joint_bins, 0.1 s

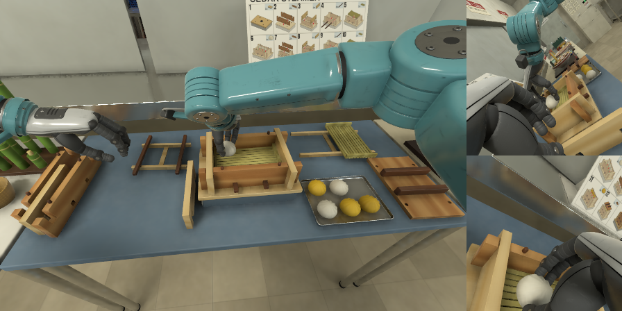R joints 114 8 -105 89 68 -89 110, 567 -27 149, 0 0 -100, 89 -46 0, 34, tips 15 22 124, 24 71 125, 7 71 125. L joints 93 67 -80 98 138 -56 -62, 502 212 206, 8 -40 -91, -17 90 -41, 20, tips 15 -29 124, 23 -64 125, 7 -64 126. Torso joints 240. Base. Head -5 45. Camera 178 -8 497, 71 -7 -70, -9 -100 0

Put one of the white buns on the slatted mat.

128 128 128 128 128 128 128 52 128 128 128 128 128 128 128 128 128 128 128 128 128 128 128 128 52 128 128 128 128 128 128 128 128 128 128 128 128 128 128 128
